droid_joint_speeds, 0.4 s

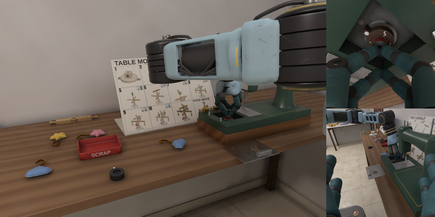R joints -7 44 38 102 -45 99 -147, 369 -337 265, 19 98 -7, 98 -20 -9, 112, tips 19 -66 131, 19 66 131, -19 66 131, -19 -66 131. L joints 81 27 -87 91 77 -70 -74, 538 21 89, 23 -26 -94, 74 67 0, 2, tips 19 8 131, 19 -10 132, -19 -4 131, -19 7 130. Torso joints 614. Camera -162 516 370, 90 -31 -31, -33 -94 -2

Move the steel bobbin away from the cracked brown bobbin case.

[0.00, 0.00, 0.00, 0.00, 0.00, 0.00, 0.00, 0.00, 0.000, 0.000, 0.000, 0.000, 0.000, 0.000, 0.000, 0.000, 0.000, 0.000, 0.000, 0.000, 0.07, 0.12, 0.05, 0.35, 0.00, -0.13, 0.23, 1.00, 0.000, 0.000, 0.000, 0.000, 0.000, 0.000, 0.000, 0.000, 0.000, 0.000, 0.000, 0.000, 0.000]
